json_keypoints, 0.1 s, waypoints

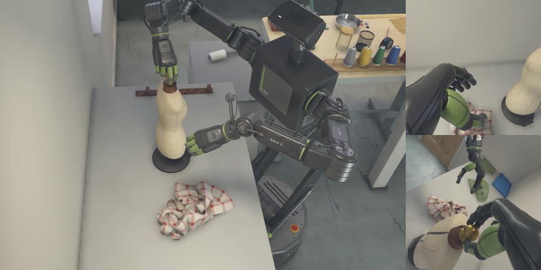R 445 -197 464, 1 1 -100, 28 96 1, 27, tips 15 25 124, 24 67 126, 6 66 126, -10 40 66, -21 39 59. L 468 32 354, -11 -51 -85, -97 23 -1, 59, tips 15 -9 124, 21 -84 126, 4 -84 126, -13 -84 121, -28 -86 109. Base. Camera 1085 831 1509, -41 -52 -75, -82 58 4
{"right": {"points": [443.7, -197.7, 584.1, 437.9, -219.3, 463.9, 451.2, -174.3, 464.4], "thumb": [15.4, 24.5, 124.5], "index": [24.4, 66.5, 125.6], "middle": [6.0, 66.4, 125.5], "ring": [-10.3, 39.9, 65.8], "little": [-21.1, 38.9, 59.5]}, "left": {"points": [481.8, 93.6, 456.1, 429.6, 41.7, 353.3, 506.9, 23.2, 354.1], "thumb": [15.0, -9.3, 124.0], "index": [21.4, -83.6, 125.7], "middle": [3.9, -83.9, 125.5], "ring": [-12.8, -84.0, 121.4], "little": [-27.8, -86.4, 109.3]}, "base": [0.0, 0.0, 0.000]}

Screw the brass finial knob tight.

{"right": {"points": [441.3, -197.4, 584.1, 430.3, -206.5, 464.1, 453.2, -188.0, 464.2], "thumb": [16.1, 40.2, 120.5], "index": [22.4, 59.5, 123.6], "middle": [6.0, 61.2, 122.6], "ring": [-10.3, 39.9, 62.8], "little": [-21.1, 38.9, 56.5]}, "left": {"points": [479.7, 92.8, 458.2, 426.5, 41.7, 355.3, 504.4, 22.2, 356.1], "thumb": [15.0, -8.7, 124.9], "index": [21.4, -83.5, 125.7], "middle": [3.9, -83.8, 125.5], "ring": [-12.7, -83.5, 121.4]}, "base": [0.2, -0.2, 0.000]}
